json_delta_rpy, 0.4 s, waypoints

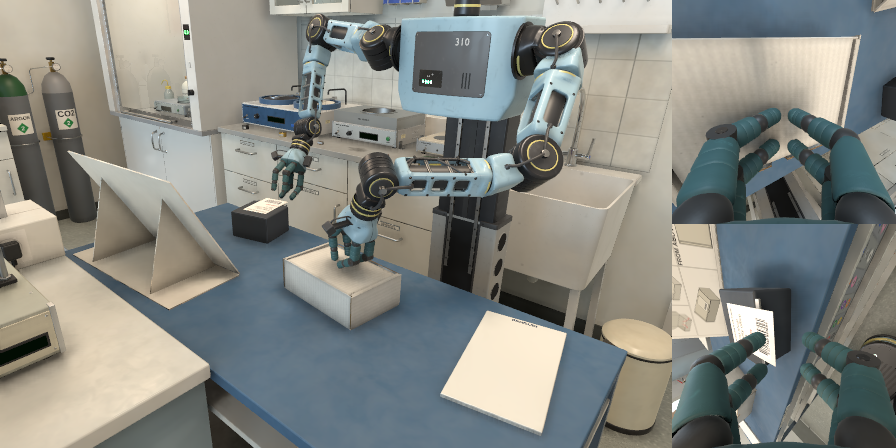R 277 -425 973, 65 17 -74, -72 -18 -67, 34, tips 19 -25 131, 19 25 131, -19 25 131, -19 -26 131. L 485 1 970, -8 -42 -91, -17 -89 42, 6, tips 18 11 131, 19 -11 131, -19 -12 131, -19 12 131. Base. Camera 1162 582 1407, -69 -62 -38, -67 74 1

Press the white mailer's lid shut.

{"right": {"position": {"x": 12.8, "y": 2.0, "z": -3.6}, "rotation": {"roll": 0.1, "pitch": -0.3, "yaw": 0.0}, "grip": 0.29, "thumb": {"thumb_x": 0.0, "thumb_y": 2.0, "thumb_z": 0.0}, "index": {"index_x": 0.0, "index_y": -0.7, "index_z": 0.1}, "middle": {"middle_x": 0.0, "middle_y": -0.9, "middle_z": -0.1}, "ring": {"ring_x": 0.0, "ring_y": 3.0, "ring_z": 0.0}}, "left": {"position": {"x": -0.1, "y": -0.2, "z": 7.5}, "rotation": {"roll": 0.1, "pitch": -0.2, "yaw": 0.4}, "grip": 0.24, "thumb": {"thumb_x": 0.0, "thumb_y": 8.0, "thumb_z": 0.0}, "index": {"index_x": 0.0, "index_y": -19.0, "index_z": 2.0}, "middle": {"middle_x": 0.0, "middle_y": -11.0, "middle_z": 1.0}, "ring": {"ring_x": 0.0, "ring_y": 8.0, "ring_z": 0.0}}, "base": {"forward": 0.3, "left": 0.0, "turn_left": 0.0}}
